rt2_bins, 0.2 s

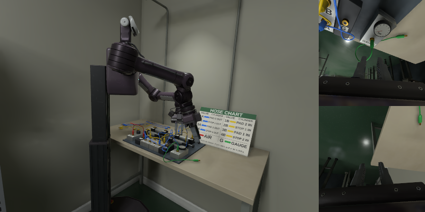R 407 -432 1075, 34 -19 -92, 50 87 0, 30. L 399 -150 1002, -17 -55 -82, 94 -34 4, 24. Base. Camera 113 -1111 1339, 15 97 -16, 99 -15 4

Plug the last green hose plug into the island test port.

0 131 145 119 128 126 138 186 132 150 160 130 103 99 176 128 128 128
